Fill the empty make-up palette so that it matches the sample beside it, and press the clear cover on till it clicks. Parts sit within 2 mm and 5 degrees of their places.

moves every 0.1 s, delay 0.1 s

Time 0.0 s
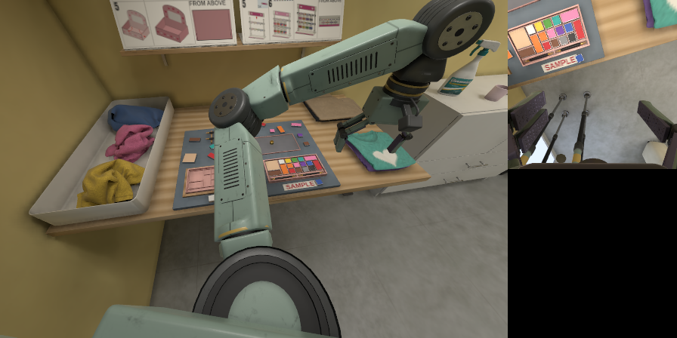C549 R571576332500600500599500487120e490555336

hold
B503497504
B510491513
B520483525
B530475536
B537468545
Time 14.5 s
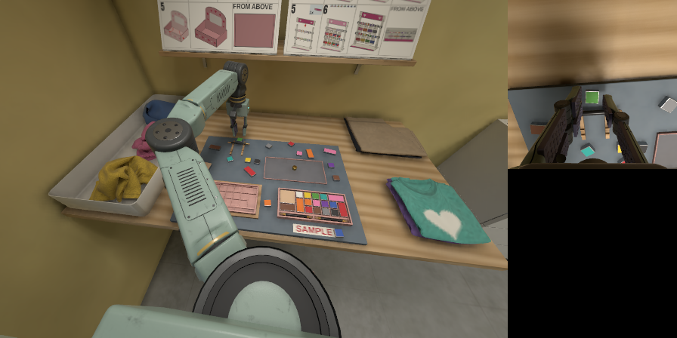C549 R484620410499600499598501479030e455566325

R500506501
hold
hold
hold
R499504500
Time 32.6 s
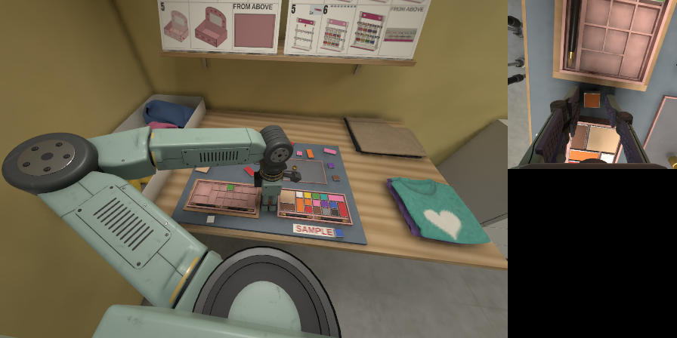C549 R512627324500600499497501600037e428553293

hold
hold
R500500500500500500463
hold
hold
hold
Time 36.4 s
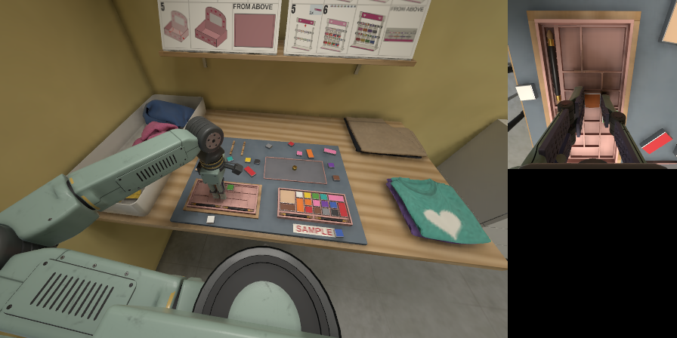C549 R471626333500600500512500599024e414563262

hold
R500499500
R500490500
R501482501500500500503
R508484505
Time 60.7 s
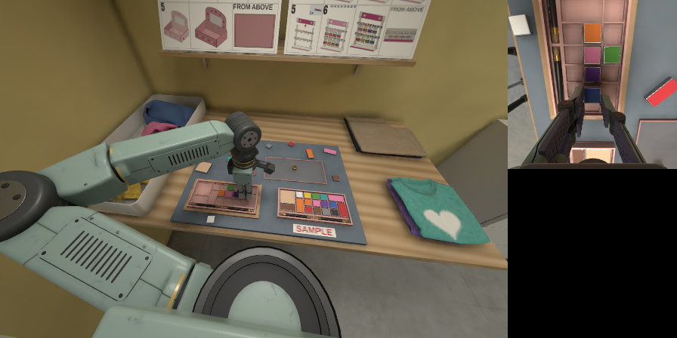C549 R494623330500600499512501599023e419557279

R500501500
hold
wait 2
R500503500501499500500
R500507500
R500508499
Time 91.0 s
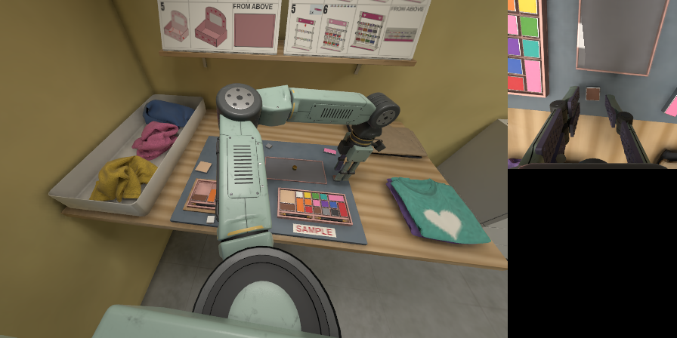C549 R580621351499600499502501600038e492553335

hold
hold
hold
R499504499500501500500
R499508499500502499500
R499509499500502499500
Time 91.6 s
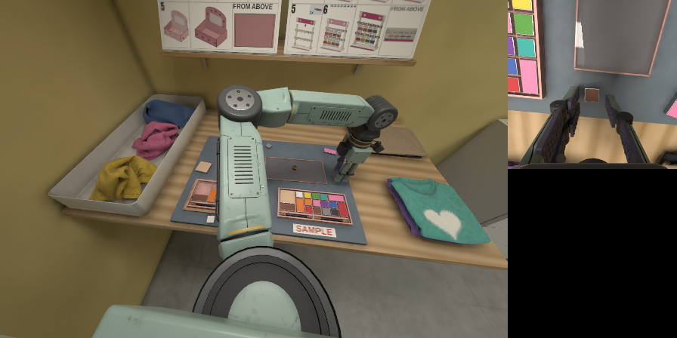C549 R580623351500600500503500600038e492554335

R499507500500502500500
R499505500
R500504500
hold
hold
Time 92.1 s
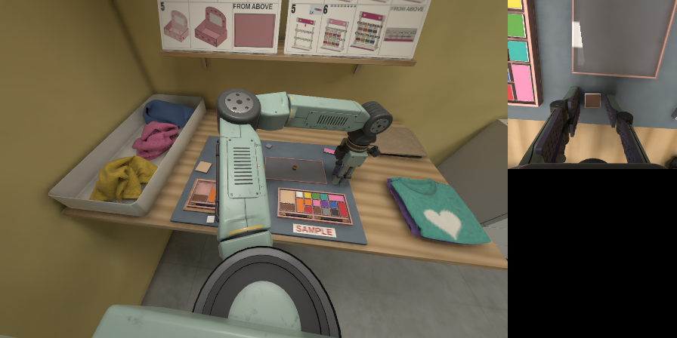C549 R580627351500600500505500600038e491555336

hold
R500500500500500500462
hold
hold
hold
hold
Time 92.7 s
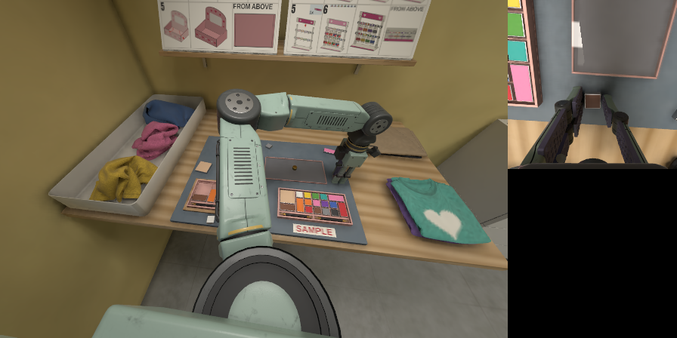C549 R580627350500600500505500600025e491556336

hold
hold
hold
R500495500
R500485500
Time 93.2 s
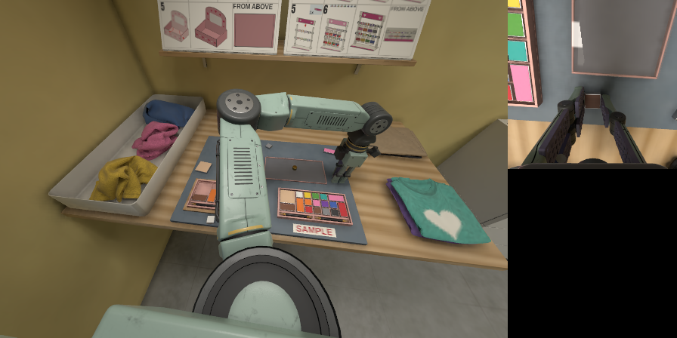C549 R580627350500600500505500600023e491556336

R495481499
R487485497
R475491494
R462493491500501500500
R450495488
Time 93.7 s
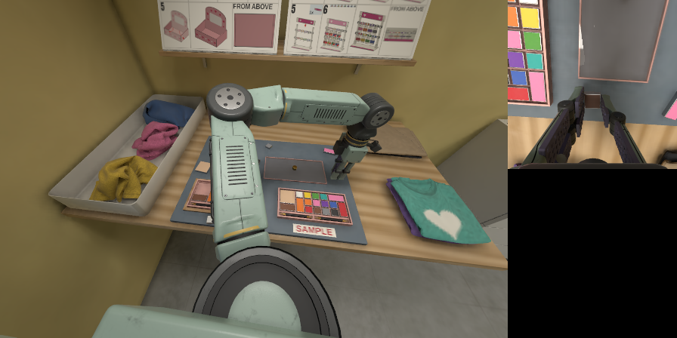C549 R572620349500600500505500600023e481551332

R441497485500501500500
R437499484499501500500
R433500483499501501500
R435500483499501501500
R433501483499502501500
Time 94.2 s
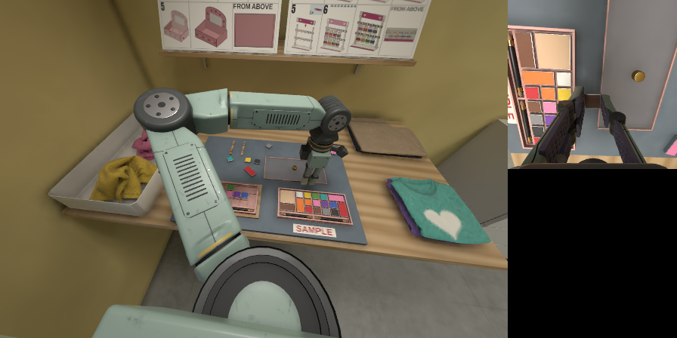C549 R544619342501600501507499600023e455549321

R434501484
R435501484499501501500
R435500483499501501500e454512441
R435500483
R437501485499501500500
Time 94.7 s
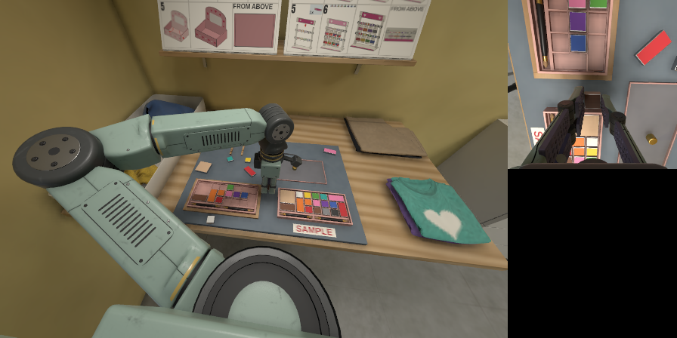C549 R505619332501600501510499600023e423555286

R443501486499502501500
R452501488
R462503491500501501500
R474504495
R484506497
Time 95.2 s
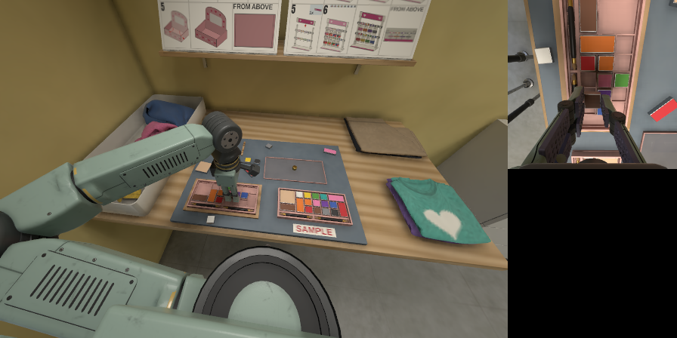C549 R481619326501600500512500599023e415559264

R492506498
R497507499
R500505500
hold
R500501500
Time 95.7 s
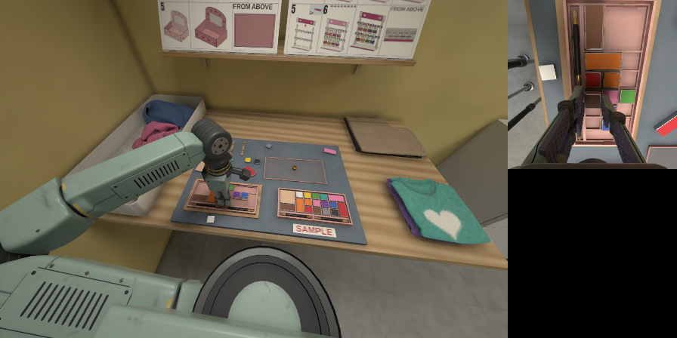C549 R477623325500600500512500599023e414561259

hold
hold
hold
R500502501
R500504502
R500505501
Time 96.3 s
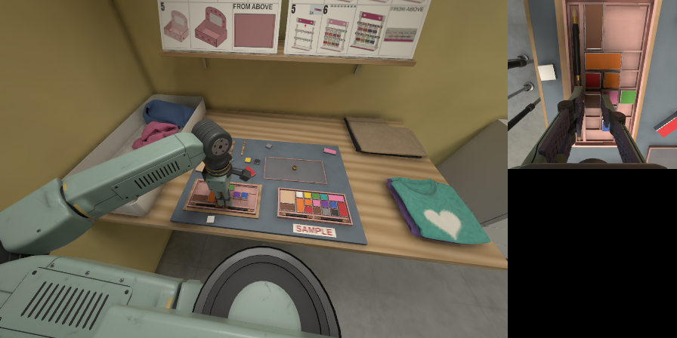C549 R477623325500600500512500599023e414562260

R500505500
hold
hold
hold
R500500500500500500510
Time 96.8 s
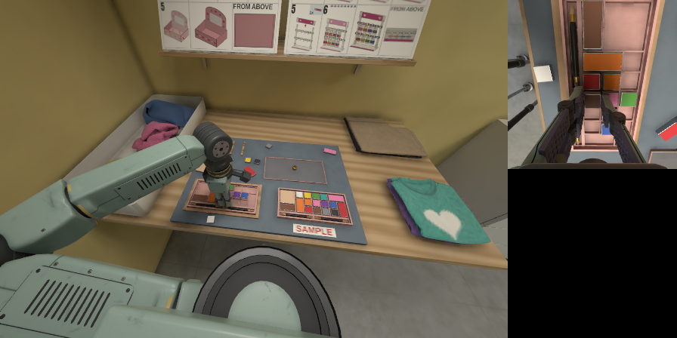C549 R477625325500600500512500599023e414563260

R500500500500500500506
hold
hold
R500495500
R500485500
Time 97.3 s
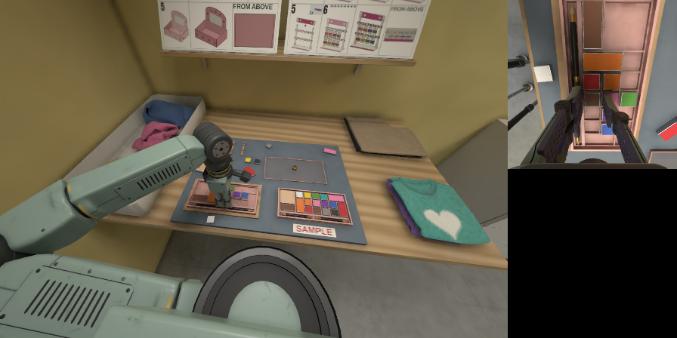C549 R477625325500600500512500599030e414563260

R502483504500501500508
R506490511500503500500
R511496521499505500500
R517498530499507500500
R522499539500509500500
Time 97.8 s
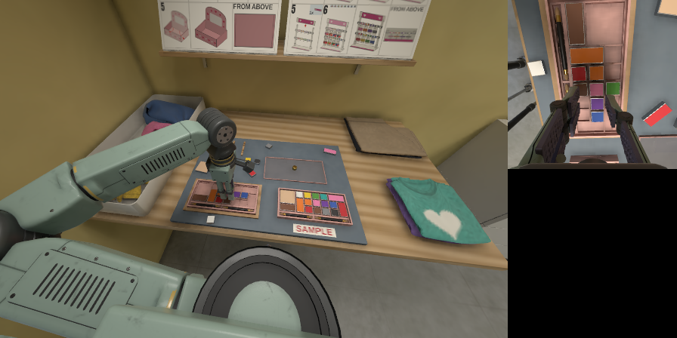C549 R481619333500600499519501598038e416559271

R526500546501510500500
R529500552501512500500
R530500553501512500500
R529500552501512500500
R530500554501512500500
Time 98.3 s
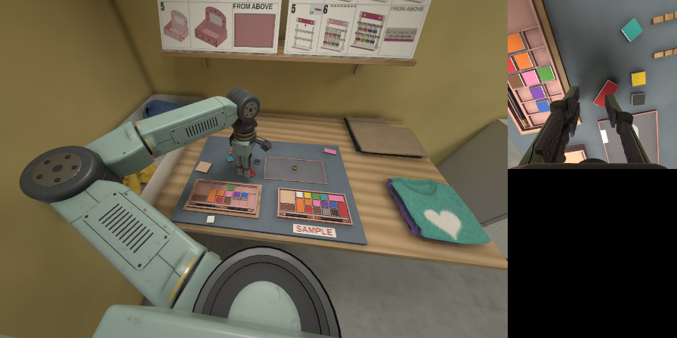C549 R495619357500600499536501593038e426559294

R530500553501512500500
R530500553501512500500
R528500550501511500500
R525501545501510500500
R521502538502509500500
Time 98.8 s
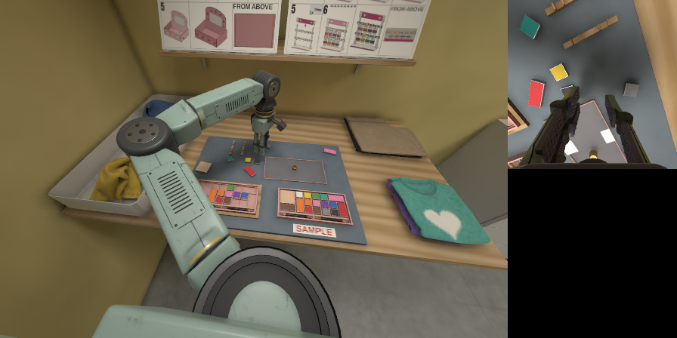C549 R510619384500600498555502583038e446561318

R516503530502507500500
R511504521501505500500
R506505513
R503507507501501500500
R501508503
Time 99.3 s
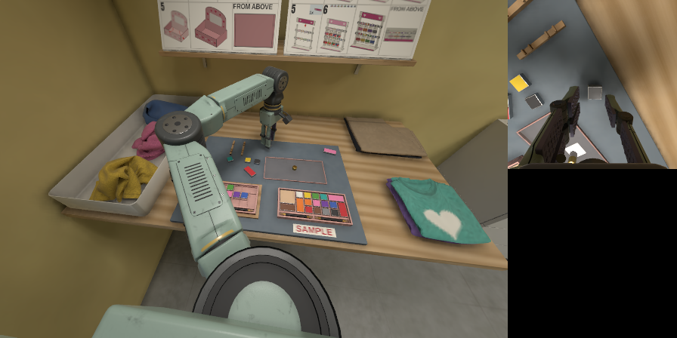C549 R517621396500600498563502578038e459564327

R500506501
hold
hold
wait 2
R500504500501501499500
R499508500
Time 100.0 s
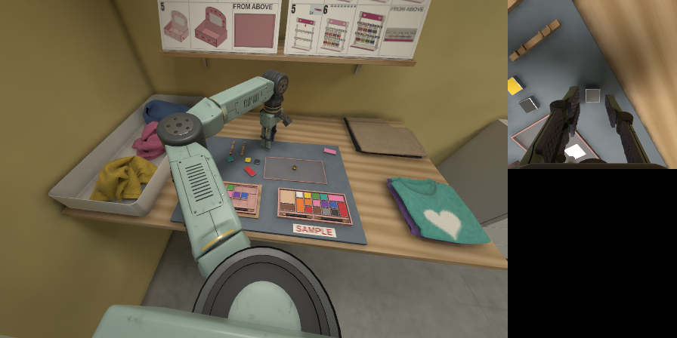C549 R517623397500600499563501577038e460565328

R499509500
R500508500
R500506500
R500504500
hold
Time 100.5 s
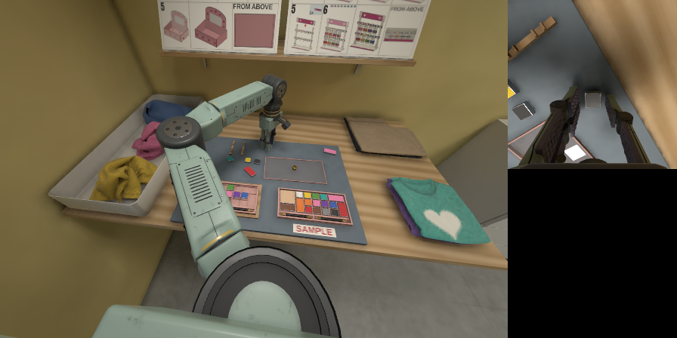C549 R517627397500600500564500577038e458567327

hold
hold
R500500500500500500462
hold
hold
hold
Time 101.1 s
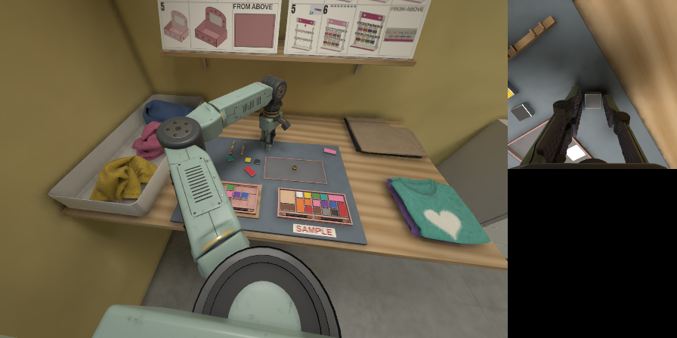C549 R517627397500600500564500577028e458567327

hold
hold
hold
hold
R500495500
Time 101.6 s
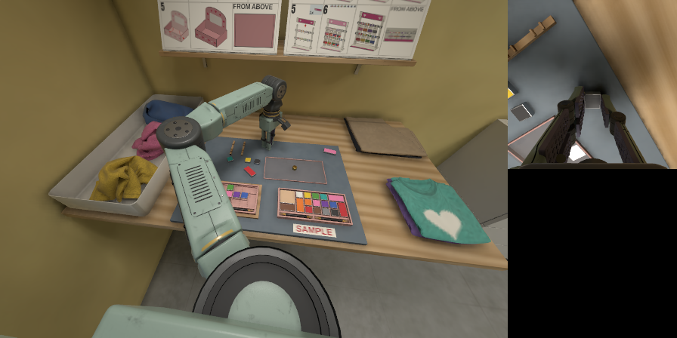C549 R517627397500600500564500577023e458567327

R500486500
R498481496
R495485489500498500500
R491490479500495500500
R486494470500493500500
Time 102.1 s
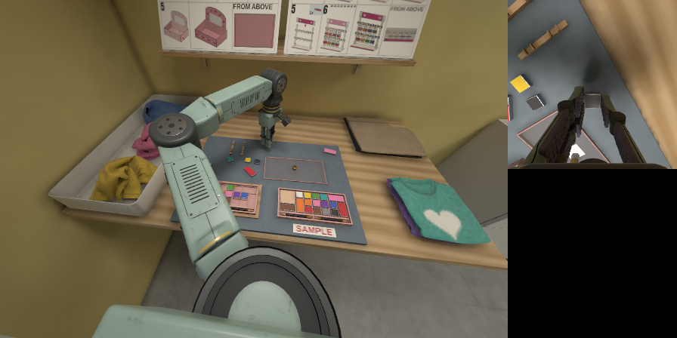C549 R515620392500600501561499579023e454563324

R481496460499491500500
R478497452499489500500
R477498448499488500500
R476500446499488500500
R475501446498488500500
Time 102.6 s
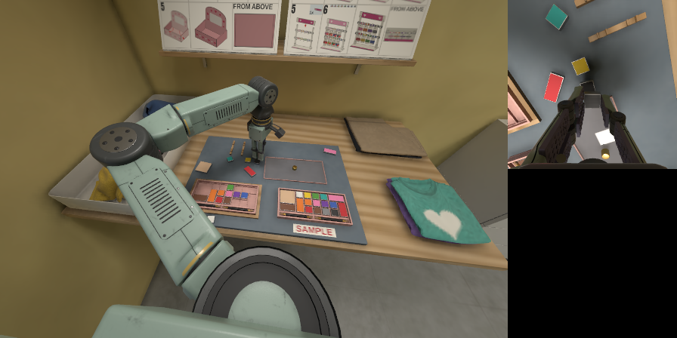C549 R505619370500600502547499588023e439560311

R475500446498488500500
R476499447498488500500
R476500446499487500500
R477501449499488500500
R479501453499489500500
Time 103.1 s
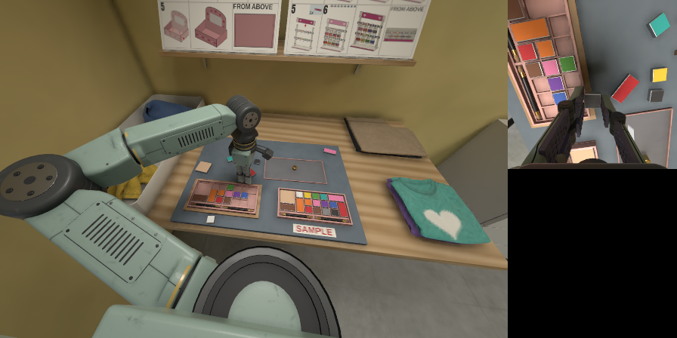C549 R492619342500600501526499597023e423558287

R482502461498491500500
R486503469498493500500
R490504479499495500500e494505478
R494505487
R497506493
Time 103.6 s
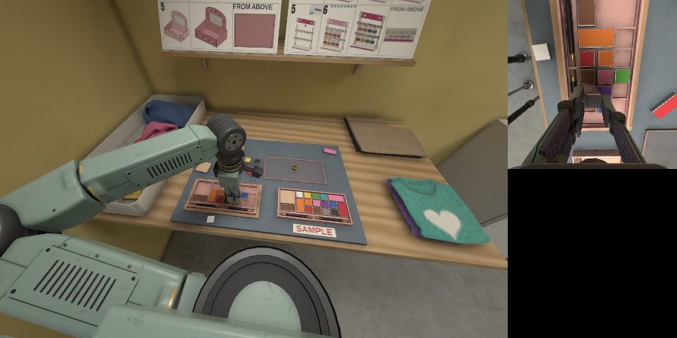C549 R484621325500600500513500599023e415559266

R499507498499499500500
R500506500
R500503501500500500500
R500500500
hold
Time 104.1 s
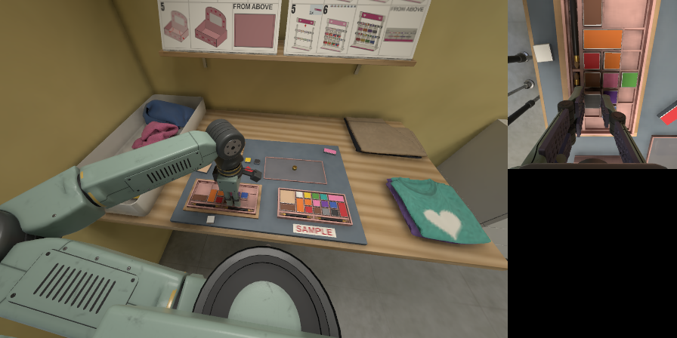C549 R484623324500600500512500599023e415560266

hold
hold
R499503500
R499505500
R500505500
R500504500
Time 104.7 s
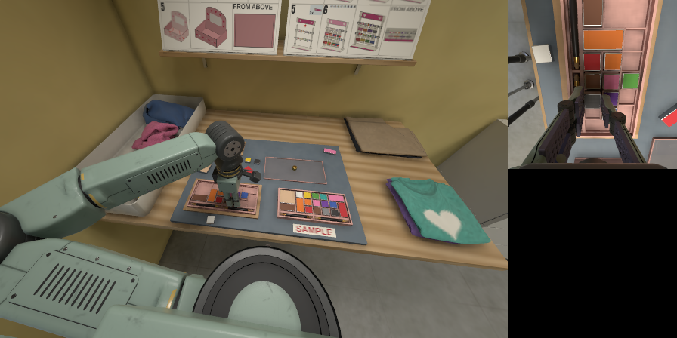C549 R484624324500600499512501599023e415560265

hold
hold
hold
R500500500501500500510
R500500500501500500506
hold
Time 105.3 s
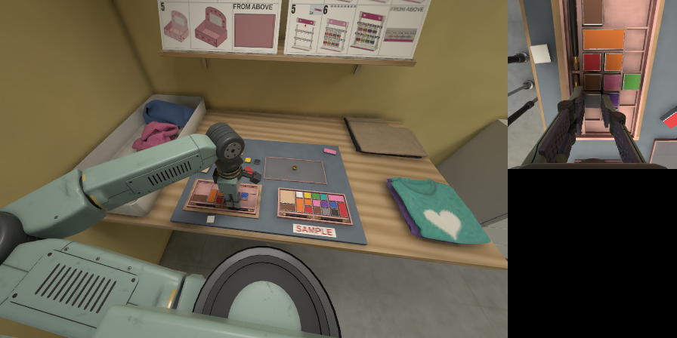C549 R484625324500600500513500599024e415561265

hold
R500495500
R500486500
R501483504500500500508
R504489510
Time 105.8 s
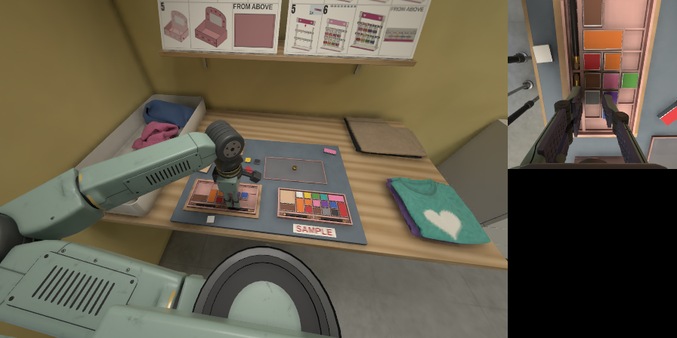C549 R484622324500600501512499599030e415560265

R509496520499501500500
R513499530499502500500
R516499539500504500500
R519499547501504500500
R521500551501504499500
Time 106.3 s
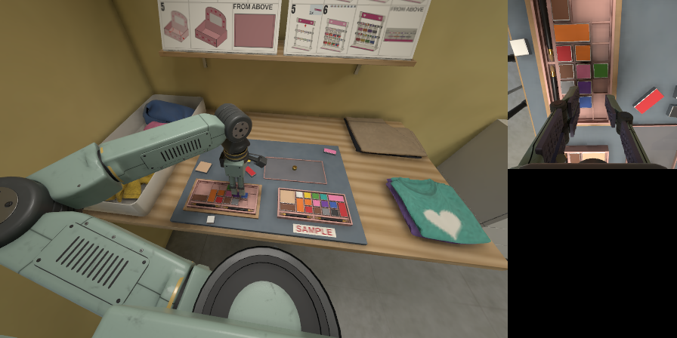C549 R490619339500600500516500599038e421557284

R522500552501504499500
R520501549501504500500
R519501545501504500500
R516502538501503500500
R512502530501502500500
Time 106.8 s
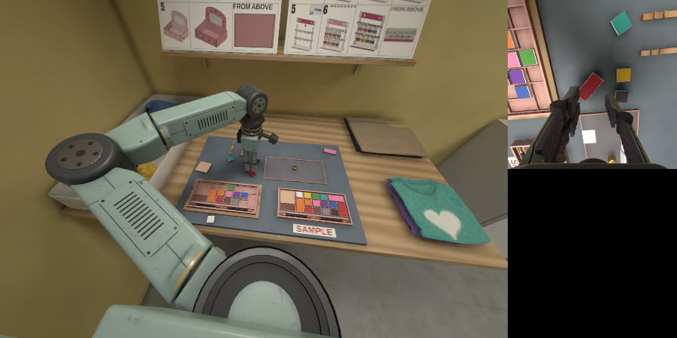C549 R500619364501600499523501597038e434559305

R507504520
R504506512501501500500
R502507507
R502507503
R500506500
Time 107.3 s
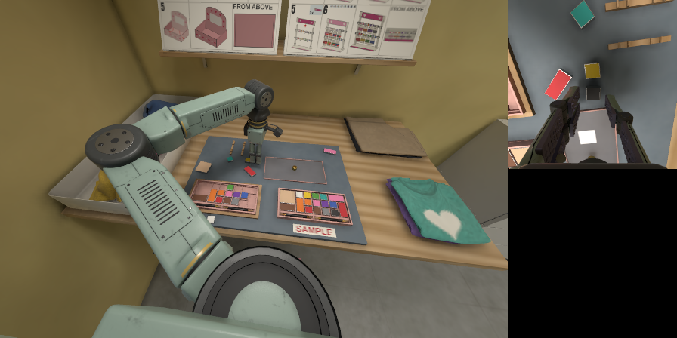C549 R504622372500600500525500597038e438561310

hold
hold
hold
R500503501
R500507501
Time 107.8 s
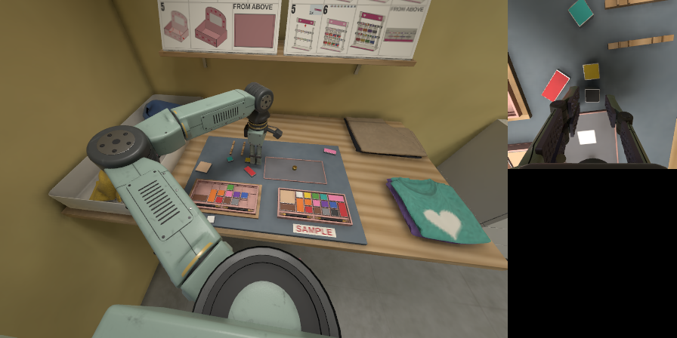C549 R504623372501600500525500597038e438561310

R500509500
R500508500
R499505500
R500503500
R500502500
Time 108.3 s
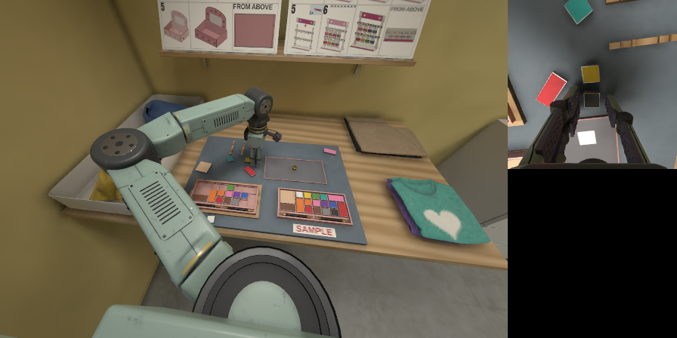C549 R503627373500600500525500597038e438563310

hold
hold
hold
R500500500500499500462
hold
hold
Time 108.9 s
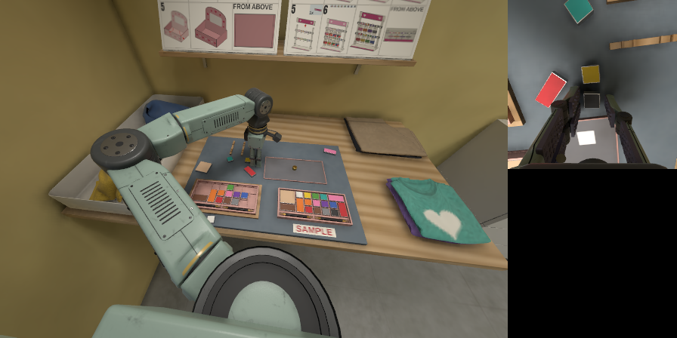C549 R503627373500600500524500597033e438563310

hold
hold
hold
hold
hold
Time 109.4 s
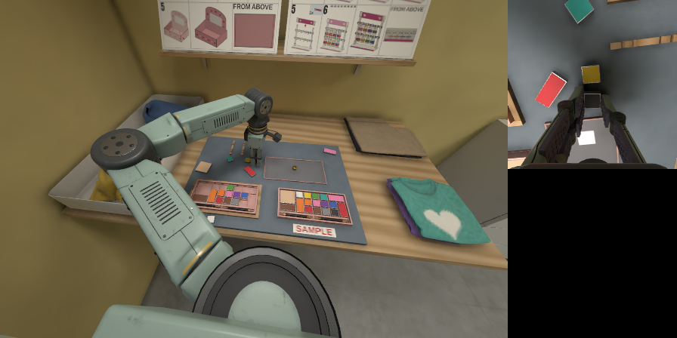C549 R503627373500600500524500597023e438563310

R500494500
R500485500
R499481496
R497485489
R494491479500499500500
